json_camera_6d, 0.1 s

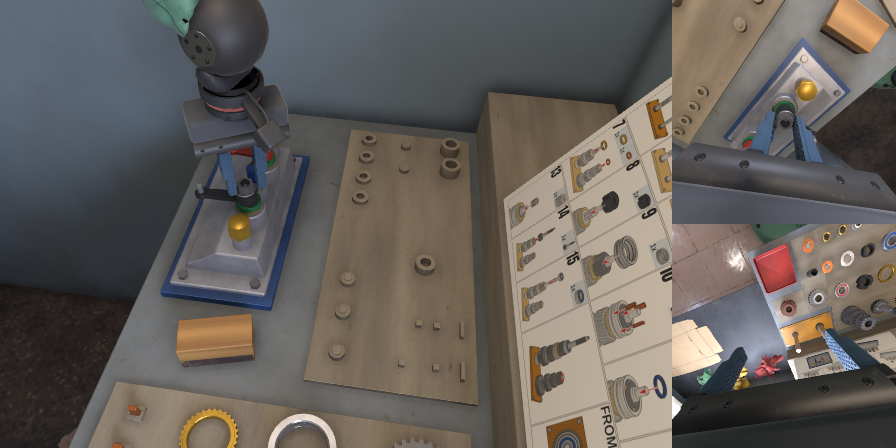R -136 381 -68, -3 65 76, 26 -73 64, 110. L -116 -56 670, -3 65 76, -94 24 -24, 27. Base. Camera 601, 2 -65 -76
{"right": {"position": [-0.136, 0.381, -0.068], "rotation": [-0.965, -0.212, 0.151, 0.259, -0.726, 0.637], "gripper": 0.110}, "left": {"position": [-0.116, -0.056, 0.670], "rotation": [0.343, 0.718, -0.606, -0.939, 0.244, -0.242], "gripper": 0.027}, "base": [0.000, 0.000, 0.000]}

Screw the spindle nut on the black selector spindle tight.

{"right": {"position": [-0.136, 0.382, -0.068], "rotation": [-0.965, -0.212, 0.152, 0.259, -0.726, 0.637], "gripper": 0.110}, "left": {"position": [-0.115, -0.055, 0.670], "rotation": [0.345, 0.720, -0.602, -0.939, 0.249, -0.239], "gripper": 0.000}, "base": [0.000, 0.000, 0.000]}
